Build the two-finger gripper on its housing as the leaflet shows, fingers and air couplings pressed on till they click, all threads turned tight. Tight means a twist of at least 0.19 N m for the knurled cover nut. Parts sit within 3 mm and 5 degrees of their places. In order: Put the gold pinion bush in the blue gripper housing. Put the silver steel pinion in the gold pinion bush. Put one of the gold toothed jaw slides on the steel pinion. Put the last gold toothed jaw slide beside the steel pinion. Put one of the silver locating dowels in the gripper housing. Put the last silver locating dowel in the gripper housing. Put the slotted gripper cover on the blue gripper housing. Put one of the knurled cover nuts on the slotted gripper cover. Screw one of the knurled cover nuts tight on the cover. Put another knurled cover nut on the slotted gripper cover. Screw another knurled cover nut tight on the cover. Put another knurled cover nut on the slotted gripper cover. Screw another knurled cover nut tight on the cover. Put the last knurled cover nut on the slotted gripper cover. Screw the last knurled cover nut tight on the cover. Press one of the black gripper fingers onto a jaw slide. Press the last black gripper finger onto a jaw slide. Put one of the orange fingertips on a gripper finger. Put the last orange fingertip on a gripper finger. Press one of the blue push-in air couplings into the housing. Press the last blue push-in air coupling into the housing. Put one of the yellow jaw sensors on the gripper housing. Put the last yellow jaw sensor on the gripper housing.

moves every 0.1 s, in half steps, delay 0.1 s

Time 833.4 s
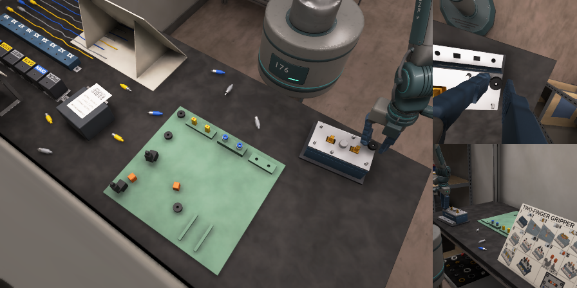C560 R609681352511599493586487451029e591547419

R502498521499382498500
R497498521499382498500
R495498518502382500500
R491498519502382500500
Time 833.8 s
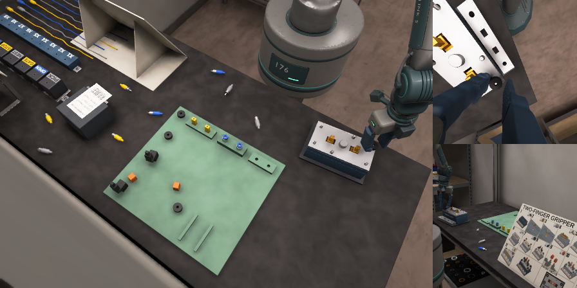C560 R609681355513599503594486531029e590548417

R489498517500382500500
R485496516500382500500
R483496511500382500500
R483498506501384502500
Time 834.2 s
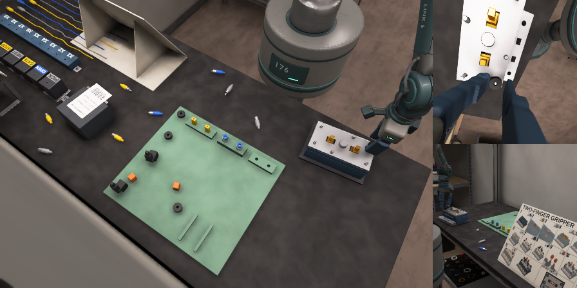C560 R607681358506599512539487591029e591549416

R482500503501384502500
R482502501500382502500
R482504497500382500500
R485506494500384500500
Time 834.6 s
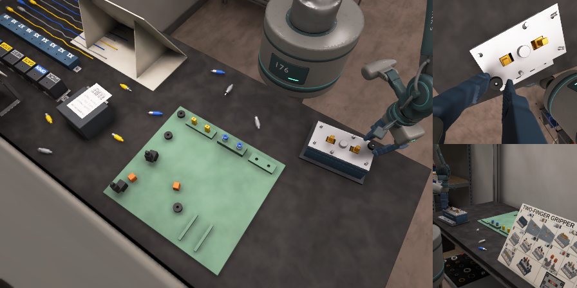C560 R603682358494599513459486590029e593550415

R488506489497384501500
R492504488497382500500
R496500488498392501470
R498500492498434501500
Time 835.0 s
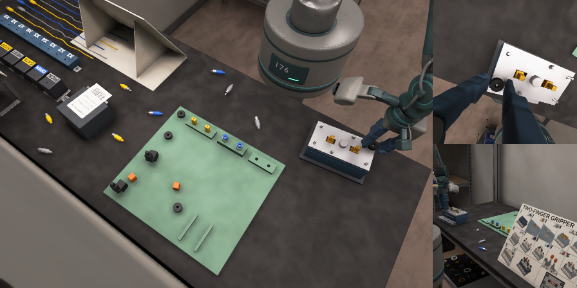C560 R601683355487599504406487530029e595550415

R501498498498476501500
hold
R499498504
hold
hold
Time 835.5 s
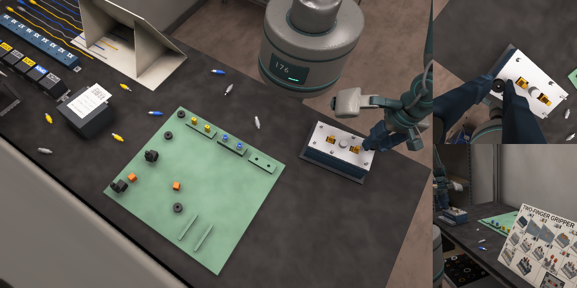C560 R602684354486599501402486511023e596549416

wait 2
R499498508500546500500
R502498514500592500500
R504498515500616500500
R507498514502616499500
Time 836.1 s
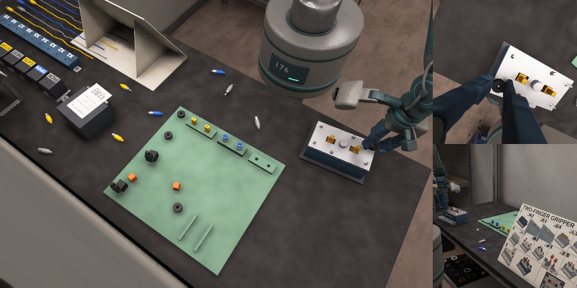C560 R602684355487599505409486540023e595550415

R508498514502616499500
R511496512501616498500
R511496508502616501500
R513496506502614501500
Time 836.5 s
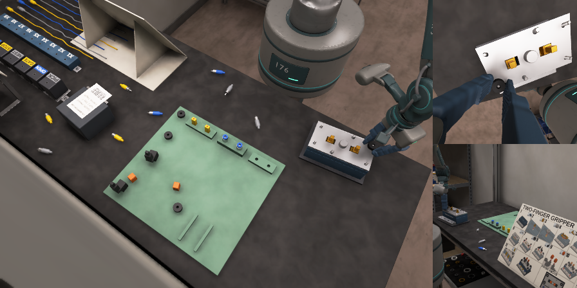C560 R604684357495599512467487593023e594551414

R514496503500614500500
R512496501500616498500
R512496498499616498500
R511496496499616498500
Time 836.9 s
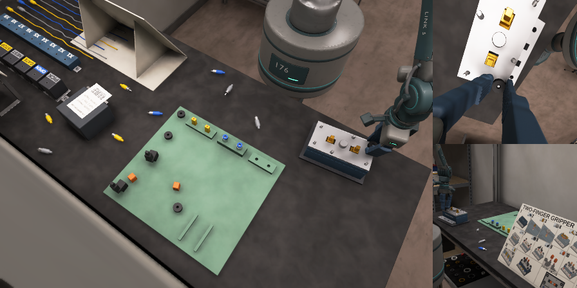C560 R606684357505599512544487589023e592551414

R508496493502616499500
R506496492501616498500
R504496491500616500500
R502496490498612500500
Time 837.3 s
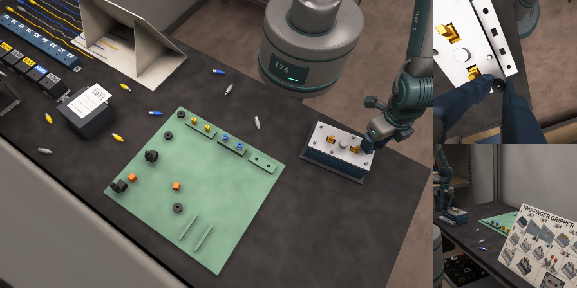C560 R608684355513599504595487529023e590549415

R500496492498596500500
R499496494500580500500
R496496495499570498500
R496496495499568498500
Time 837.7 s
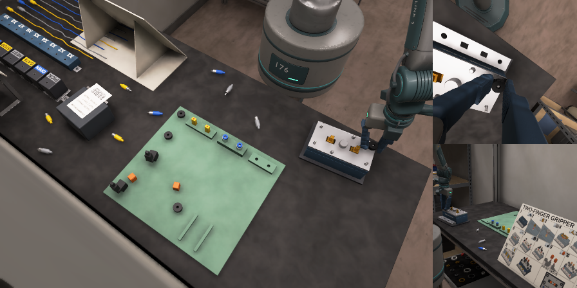C560 R608684353512599495592487463023e590548417

R495498496500568500500
R495498497500564500500
R497498500499542501500
R499498502497518500500
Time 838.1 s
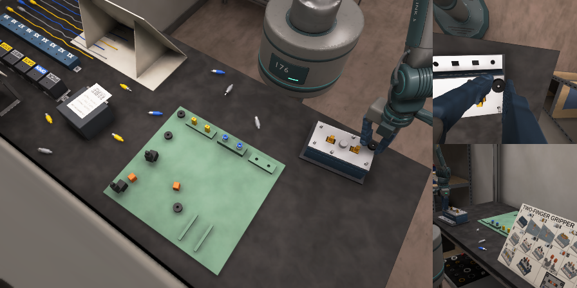C560 R607683351509599490566487426023e591547418

hold
hold
R499498502500516500500
R497498501500530500500
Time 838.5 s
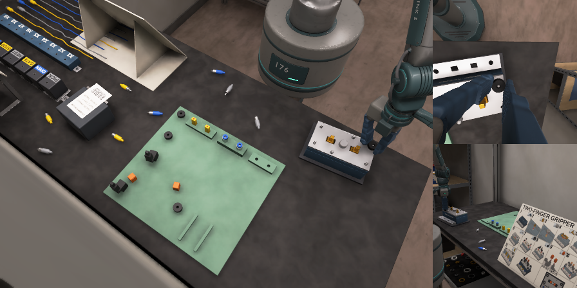C560 R607683351508599489560486421023e591547419

R496498500500538500500
R496498500500536500500
R496498500500536500500
R496498500498538499500
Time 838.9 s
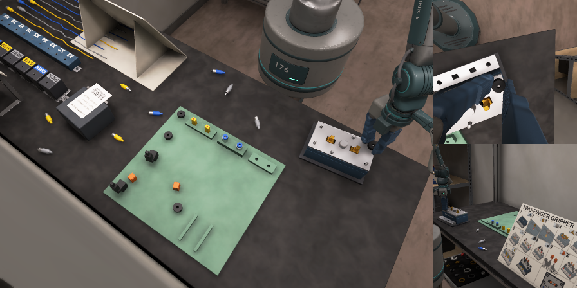C560 R606683351506599488541486410023e592547419

R501498503500494500500
hold
hold
hold
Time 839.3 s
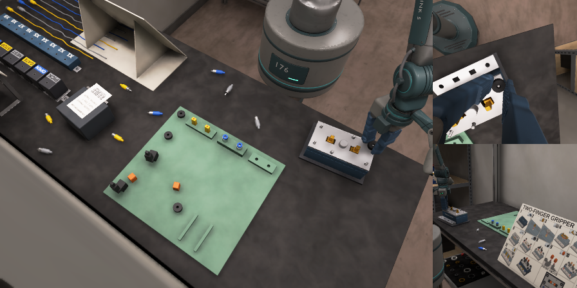C560 R606683351505599488538487408023e592547419

R499498502
R499498502500498500510
R499498502500498500504
hold
hold
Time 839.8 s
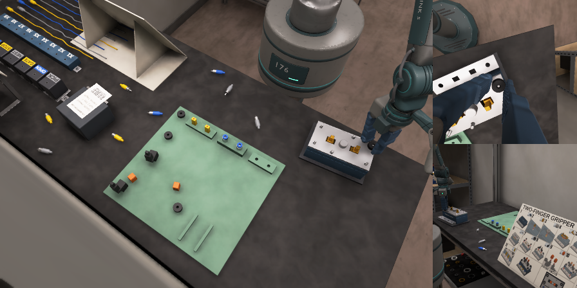C560 R606683351505599487538486409027e592547419

hold
R499496502
R499490502
R501470503
R492452504
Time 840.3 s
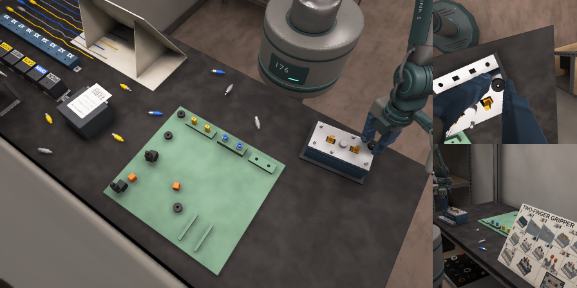C560 R606683351505599488539487409027e592547419

R466444507
R432450511500498500506
R399468514
R381486516
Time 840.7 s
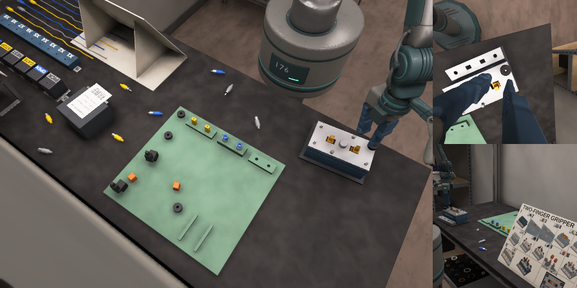C560 R597673352505599487539486409028e587542426

R372498516500500500500
R372504518500498500500
R371504520
R371504520499498502500
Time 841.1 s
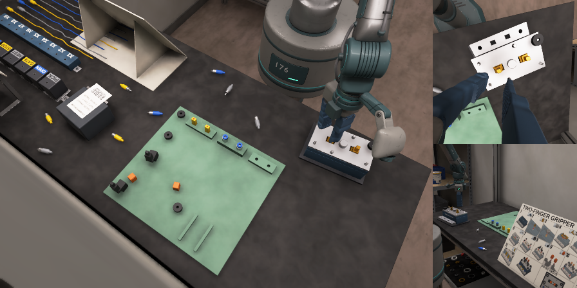C560 R572673355506599488540486410033e577540429

R373504520
R373506518
R371506517501498503500
R371506519
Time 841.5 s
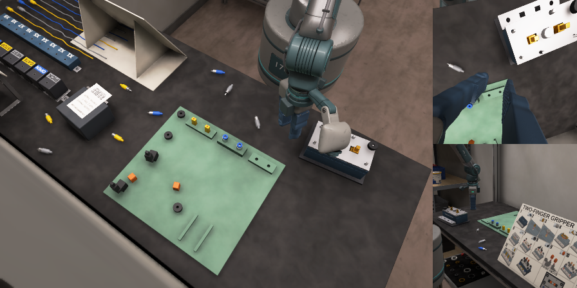C560 R546674359507599487541486410033e566541429

R370504518499498502500
R371504520
R370504517
R372506517501498503500
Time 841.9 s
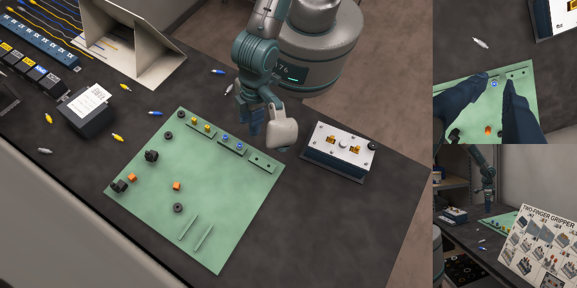C560 R519675362507599487542485411033e553544429

R372506517
R372506516499498502500
R374508516
R374514516
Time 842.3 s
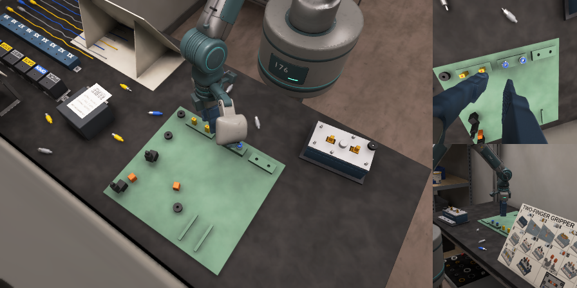C560 R493676366507599487544485411033e540550428

R376522517501498503500
R382532517
R400544514
R425554511499500502500
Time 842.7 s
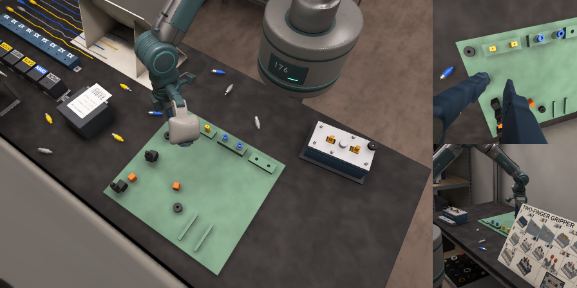C560 R468682369507599488545486412033e525560427

R458556506
R486548503
R501528498
hold
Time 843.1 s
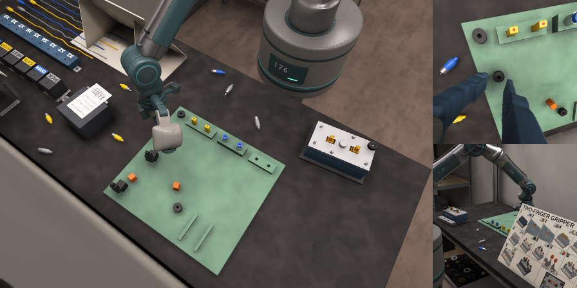C560 R460693370507599488545486412033e516570425

hold
R502496501
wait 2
R504496500
hold
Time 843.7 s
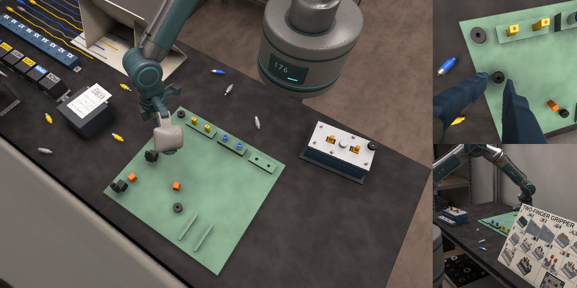C560 R460693370507599488545486412033e516571424

hold
hold
R510506502
R514516504501502503500
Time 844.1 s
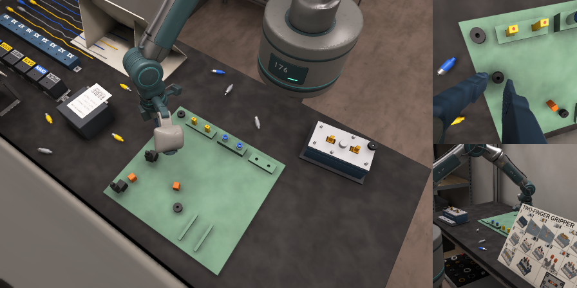C560 R460693370506599488545486412033e516571424

R512526503
R506528502
R501522503
R500512504
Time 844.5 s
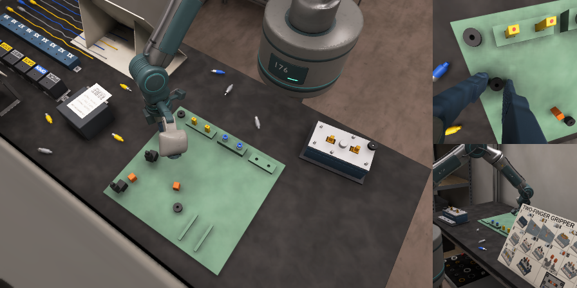C560 R462699371505599488544487411033e515572423

R500502504
hold
R503498503500500500468
hold
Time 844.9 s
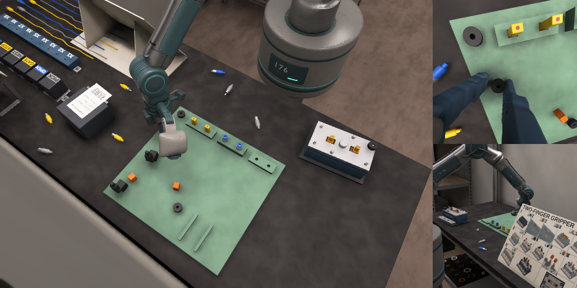C560 R461700371505599488544487411032e515573423

hold
R503498499
hold
hold
hold
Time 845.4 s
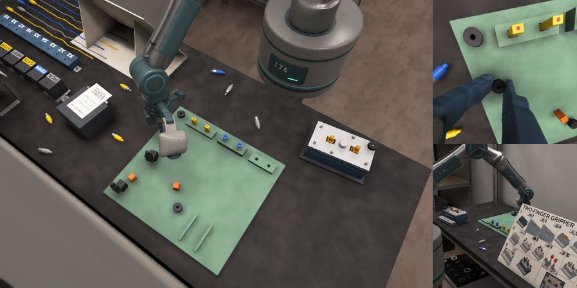C560 R462700371505599488544487411023e515573423

R502480501
R506460501
R528442497
R555440493500502500500
R590448489500504500500
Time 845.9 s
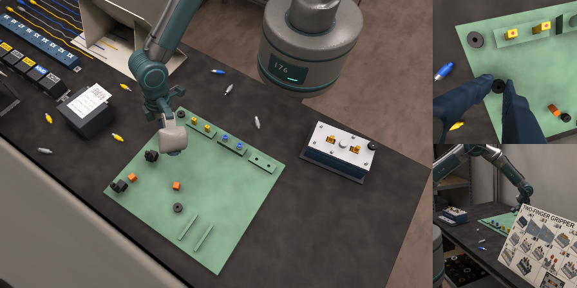C560 R463694371505599488544487411023e518569424

R613458485500504500500
R624468482501504498500
R626472482501506498500
R628474482501506498500
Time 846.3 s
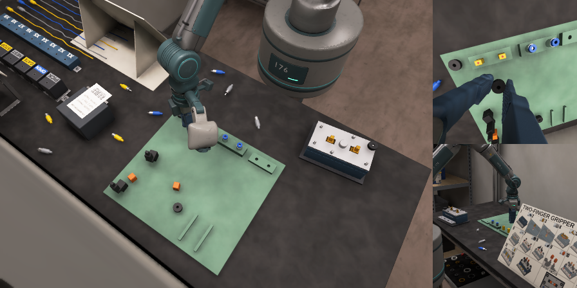C560 R484685368504599487542487410023e531557425

R629474483501504498500
R628474481501504498500
R628474482499504497500
R627474481499504497500
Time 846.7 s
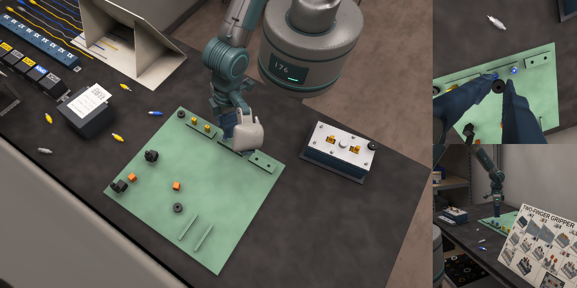C560 R509680364504599488538487408023e546549426

R627474482501506498500
R627474481501506498500
R628474482501504498500
R627476483499504497500
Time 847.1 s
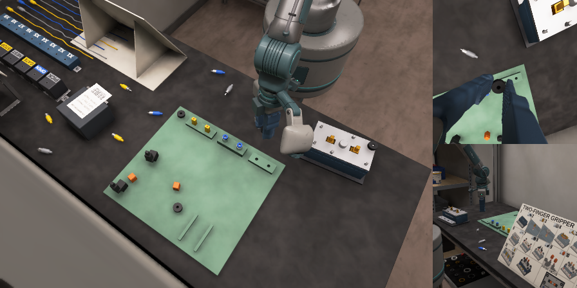C560 R535675359503599488534487407023e560543428

R624480483499504498500
R613494485501504496500
R597512488501504496500
R560532492
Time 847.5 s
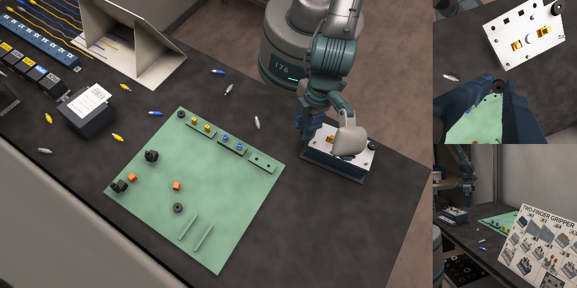C560 R560672356503599487531487406023e571540429

R525540499
R502528501
hold
hold
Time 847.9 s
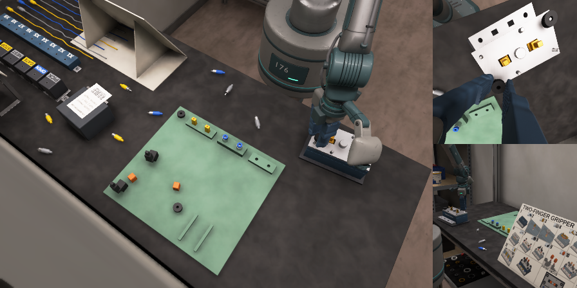C560 R568679354505599488530487406023e574543424

hold
hold
R499498502
R499498504
R497498503
